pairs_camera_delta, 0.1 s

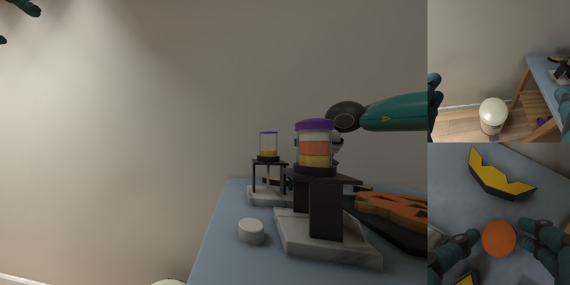R 276 134 460, -11 82 56, 93 -11 35, 43, tips 0 -31 146, 12 30 146, -12 30 147. L -333 -190 226, 35 48 80, 93 -5 -37, 126, tips 0 75 145, 12 -74 147, -12 -74 147. Base. Head -1 0. Camera 959, 0 -100 0

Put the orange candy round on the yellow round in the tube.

R: position x=+0 y=+0 z=+0 grip=-9 thumb thumb_x=+0 thumb_y=+5 thumb_z=+0 index index_x=+0 index_y=-5 index_z=+0 middle middle_x=+0 middle_y=-5 middle_z=+0 | L: position x=+0 y=+0 z=+0 | base forward=+0 left=+0 turn_left=+0.0
